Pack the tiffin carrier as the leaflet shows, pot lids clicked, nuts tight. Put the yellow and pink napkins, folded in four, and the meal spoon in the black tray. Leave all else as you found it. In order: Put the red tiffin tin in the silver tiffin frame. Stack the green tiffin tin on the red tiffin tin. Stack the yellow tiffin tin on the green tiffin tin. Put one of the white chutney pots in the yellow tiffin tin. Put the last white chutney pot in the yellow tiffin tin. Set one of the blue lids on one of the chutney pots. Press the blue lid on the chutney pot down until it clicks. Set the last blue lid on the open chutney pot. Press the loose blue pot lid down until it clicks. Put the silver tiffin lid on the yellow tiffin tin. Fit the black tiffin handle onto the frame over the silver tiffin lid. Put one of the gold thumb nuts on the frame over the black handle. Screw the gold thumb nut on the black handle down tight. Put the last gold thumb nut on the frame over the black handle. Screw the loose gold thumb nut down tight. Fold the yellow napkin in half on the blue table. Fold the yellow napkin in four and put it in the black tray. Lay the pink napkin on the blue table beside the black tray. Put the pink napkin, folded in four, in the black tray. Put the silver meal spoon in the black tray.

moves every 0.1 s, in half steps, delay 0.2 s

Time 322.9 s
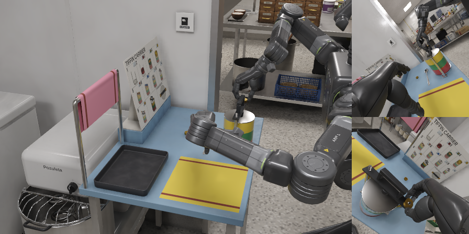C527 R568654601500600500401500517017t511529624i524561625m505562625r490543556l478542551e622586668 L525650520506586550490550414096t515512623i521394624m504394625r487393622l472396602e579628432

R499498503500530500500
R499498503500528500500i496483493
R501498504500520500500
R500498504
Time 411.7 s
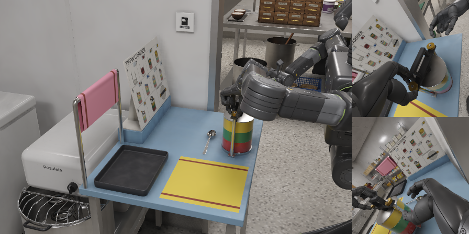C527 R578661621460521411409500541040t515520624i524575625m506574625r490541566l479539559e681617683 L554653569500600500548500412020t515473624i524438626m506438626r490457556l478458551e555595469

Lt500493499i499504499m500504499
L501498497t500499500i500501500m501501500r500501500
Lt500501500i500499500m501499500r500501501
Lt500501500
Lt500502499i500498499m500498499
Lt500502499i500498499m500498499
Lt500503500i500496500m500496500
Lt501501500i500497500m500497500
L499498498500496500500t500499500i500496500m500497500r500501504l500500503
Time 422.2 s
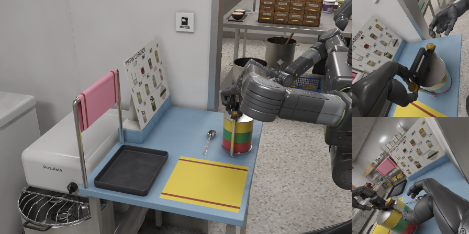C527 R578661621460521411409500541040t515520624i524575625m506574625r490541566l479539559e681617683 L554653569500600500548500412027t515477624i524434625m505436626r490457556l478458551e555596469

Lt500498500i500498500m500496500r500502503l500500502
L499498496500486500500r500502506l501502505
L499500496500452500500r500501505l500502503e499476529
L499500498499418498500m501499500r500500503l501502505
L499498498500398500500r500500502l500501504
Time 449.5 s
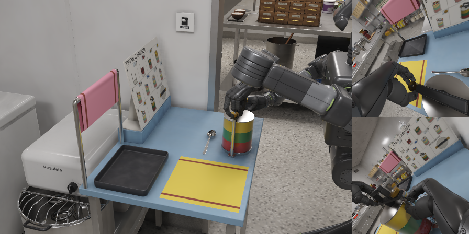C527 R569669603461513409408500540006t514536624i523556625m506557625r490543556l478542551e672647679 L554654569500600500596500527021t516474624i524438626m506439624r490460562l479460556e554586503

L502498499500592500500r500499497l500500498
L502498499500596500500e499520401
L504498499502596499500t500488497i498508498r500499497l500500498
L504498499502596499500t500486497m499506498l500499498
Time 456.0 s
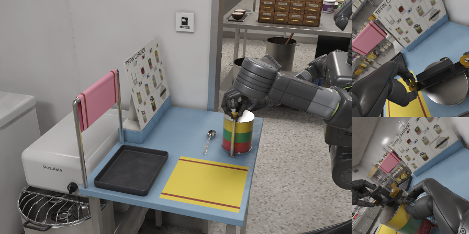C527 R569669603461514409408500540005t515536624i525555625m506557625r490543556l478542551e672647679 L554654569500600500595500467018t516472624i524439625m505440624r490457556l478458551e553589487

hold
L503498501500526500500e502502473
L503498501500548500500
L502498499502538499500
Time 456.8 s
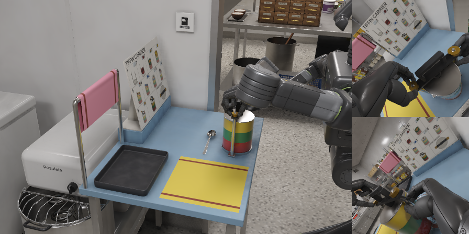C527 R569669603460514409408500540005t515536624i524555625m506556625r490543556l478542551e672647679 L554654569500600500585500447018t517472623i525439625m507440624r490457556l478458551e553591480

L502498499500526500500
L502498499500548500500
L501498497500538500500t498469488i495520492m499512495
hold
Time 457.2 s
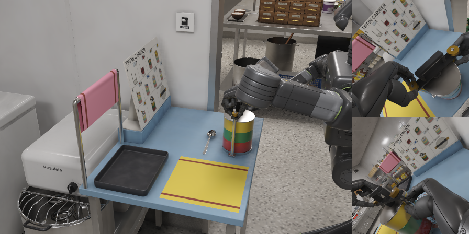C527 R569669603460514409408500540005t515535624i523555625m506556625r490543556l478542551e672647679 L554654569500600500578500437018t518472624i525439625m507440624r490457556l478458551e553593476

hold
L501498497
hold
Lt498457478i497528487m499519490
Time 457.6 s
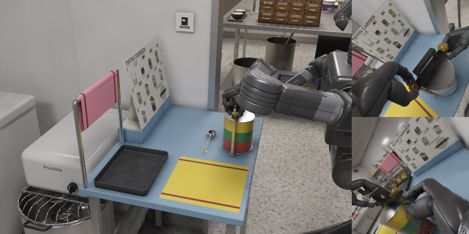C527 R569669603460514409408500540005t515535624i523555625m506556625r490543556l478542551e672647679 L554654569500600500571500429019t519472624i522438626m506440625r490457556l478458551e553594475

Lt499454475i497529486m499520489
L501498497500510500500t499453474
L501498497500524500500m499520489e504500479
L499498498502536499500i496530485m502519489
L499498498500540500500t498455474
L501498497500532500500
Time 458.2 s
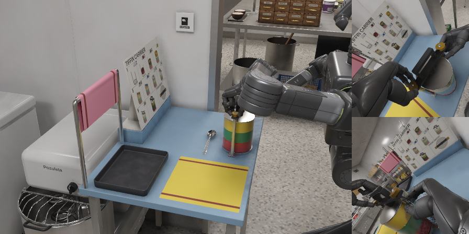C527 R569669603461514409408500540005t515535624i523555625m506556625r490543556l478542551e672647679 L555654569500600500563500422016t519471623i523438626m503442624r490457556l478458551e554594472

L502498499
hold
Lt497454474m500518490
Lt507458476i494531484m500516491
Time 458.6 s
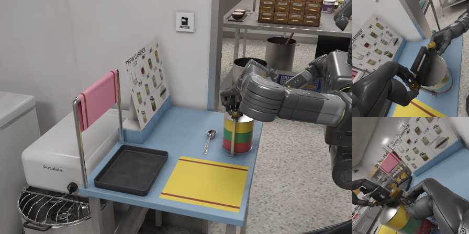C527 R569669603460514409408500540005t515535624i523554625m506556625r490543556l478542551e672647679 L554654569500600500549500413015t513470623i524438626m505443624r490457556l478458551e554596470

Lt509478489i496520491m499511495
Lt501505503i501497501m499507497
Lt497521509i502487504m501504498
Lt496522508i501487503m500503497
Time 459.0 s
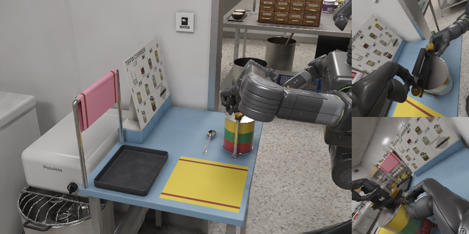C527 R568669602461513409408500540006t515536624i524556626m506557626r490543556l478542551e672647679 L554654570500600500548500412000t509443611i523451622m505441625r490457556l478458551e554596470

Lt497518506i501491502m499500498
L502498499500500500500t503517505i500491501m500491501r500502503l500500502
Lt508517505m500489502r500502506l501502505
Lt512517505i499495500m501490502r500502506l501503505
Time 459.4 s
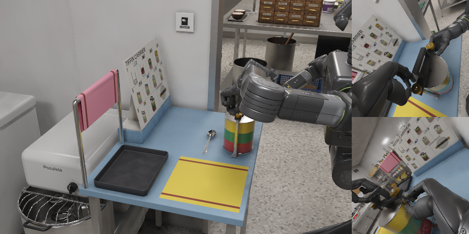C527 R569669602461514409408500540005t515536624i524556626m506557626r490543556l478542551e672647679 L554654569500600500548500412008t505463620i525437625m505443623r490457556l478458551e554596470

L504500500t513513504r500500503l501502505
Lt511507502r500500502l500500503
Lt508502500r500500502l500500502
Ri498489496m499487493 L506498504500490500500t504498499r500501503l500500502
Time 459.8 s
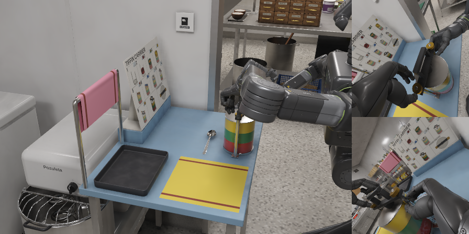C527 R569669602461514409408500540005t515536624i524556626m506557626r490543556l478542551e672647679 L554654569500600500548500412036t516483625i524431625m506432625r490459562l479461557e554596469

L509498505500482500500t501496499r500500502
L506498504500486500500t499494499r500500502
L503498503t499493500
Lt499491499m500499500
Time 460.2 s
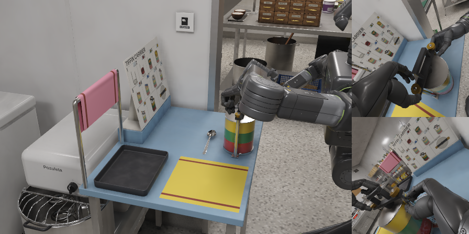C527 R569669602460514409408500540005t515536624i524556626m507557626r490543556l478542551e672647679 L555654569500600500554500416038t519484625i524431625m506432625r490460565l478461559e554595471

Lt500491499
Lt500490499
L499498503501480502500t500489499
L499498503500442500500t500489499e496474545
L499498503500412500500t501488498
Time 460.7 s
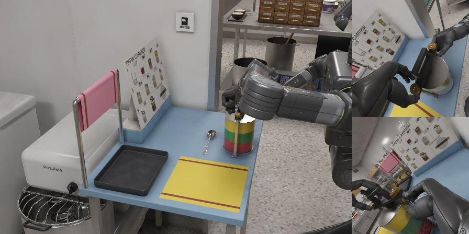C527 R569669602460514409408500540005t515536624i524556626m507557626r490543556l478542551e672647679 L555654569501600500556500417035t516481625i524431625m506431625r490460566l478461559e554595472

L498496505498398501500t503488498
L499496507499396503500t506488498e498464608
L497496503499398503500t505489498
L496496501501420502500t505490499
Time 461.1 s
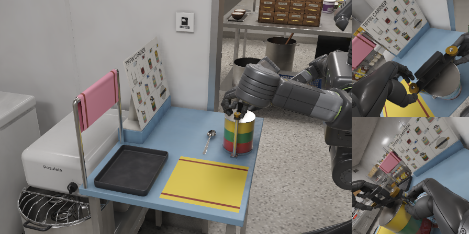C527 R569669603460514409408500540005t515536624i524556626m507557626r490543556l478542551e672647679 L555654569501600500594499465031t513477624i524431625m506431625r490460566l478461559e553588490

L496498500501458502500t502498500i500505500m500505500
L497498497t500502500
Li500505500m500505500
Lt499501500i500505500m500505500
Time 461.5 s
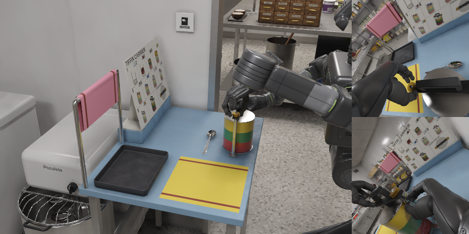C527 R569669603460513409408500540005t515536624i524555626m507557625r490543556l478542551e672647679 L555654570500600501600500510026t516474624i524434625m506433625r490460566l478461559e553586500

Rt502519493i498491497 Li500505500m500505500
Li500505500m500505500
Li500506500m500499500
Li500506500
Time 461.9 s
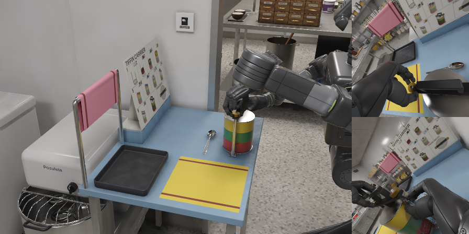C527 R569669603460514409408500540005t515536624i524555626m507556625r490543556l478542551e672647679 L555654570500600500600500510023t515476624i524440626m506438626r490460566l478461559e553586500

Lt502479494i498509496m499510495r500500499l501500499
Lt504463486i496516492m499518491r500500497l501500497
L499500498499510498500t503470490i497512494m499514494
L499498498500530500500t503469489i498513494m499514494r500500497
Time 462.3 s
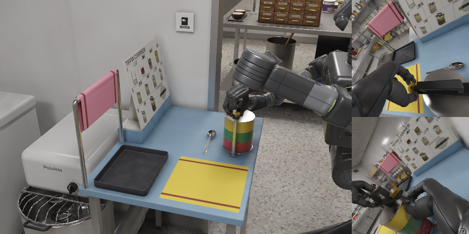C527 R569669603460514409408500540005t515536624i524555626m507556625r490543556l478542551e672647679 L555654570500600500600500510019t515475624i524443626m506440625r490460565l479461559e553586500

L501498497500542500500t504464486i498516493m499516493r500500497l500500498
L501498497500546500500t503462484i497518492m500517492l500500498e499502455
L499498498500538500500t501463484r500500497l500499498
Lt499459480i495521490m500519490r500500497l500499498
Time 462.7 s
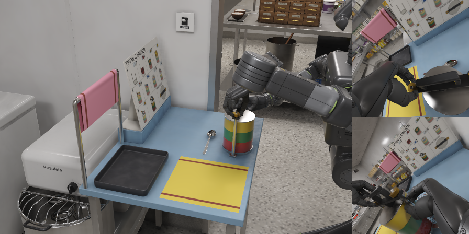C527 R569669603460514409408500540005t515536624i524555626m507556625r490543556l478542551e672647679 L555654570500600500599500488016t519473624i525442625m505441625r490460561l479460556e553587493

L500498500502506499500t498455476i494523488m499520489l500499498
Lt499452472i495526486m499522487r500499498l500499498
Lt499454475m501521488r500499498l500499498
Lt496461481i497522489m500518490l500499498
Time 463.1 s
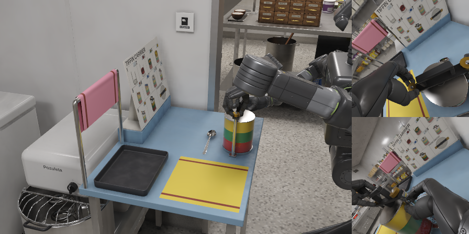C527 R569669603460514409408500540005t515535624i524555626m507556625r490543556l478542551e672647679 L555654570500600500597500475015t521472624i522442625m504442624r490460558l479459553e553588490

L501498497t496458479i496523489m500519490r499499499
L501498497500510500500t498452472i495526486m499522487
L504498499500530500500i495525487r499498499
L501498497500534500500t497452472
